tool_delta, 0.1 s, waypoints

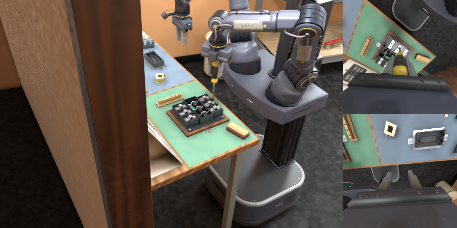R 46 887 1599, 0 100 0, -48 0 88, 45. L 172 853 1274, 0 100 -1, 87 0 -50, 29. Base. Camera 1915, 0 64 77, 100 0 0

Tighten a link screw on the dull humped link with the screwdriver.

R500500500500500501500 L500499500501501553471 B500500500
